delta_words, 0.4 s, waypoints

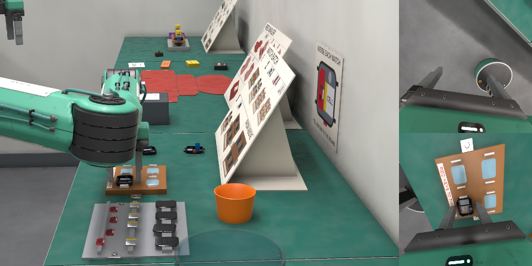R -166 506 1306, 0 100 0, 100 0 6, 50. L -577 296 1952, 0 100 0, 47 0 -88, 110. Base. Camera 537, 0 30 96, 100 0 0

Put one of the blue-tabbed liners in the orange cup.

R right 4 up 9 near 7 tipaway 0 L right 0 tipaway 0 B500500500
